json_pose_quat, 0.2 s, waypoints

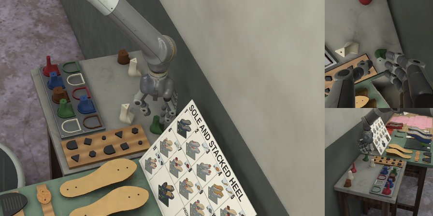R 771 -203 95, 7 -2 -100, 95 -30 7, 32, tips 0 -29 176, 30 26 178, 0 26 178, -30 26 178. Base. Camera 401 -1342 1437, 22 64 -74, 97 -20 12
{"arm": {"position": [0.771, -0.203, 0.095], "rotation": [0.030, 0.804, 0.593, 0.020], "gripper": 0.032, "thumb": [0.000, -0.029, 0.176], "index": [0.030, 0.026, 0.178], "middle": [0.000, 0.026, 0.178], "ring": [-0.030, 0.026, 0.178]}, "base": [0.000, 0.000, 0.000]}

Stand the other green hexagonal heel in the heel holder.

{"arm": {"rotation": [0.032, 0.804, 0.593, 0.022], "gripper": 0.033}}
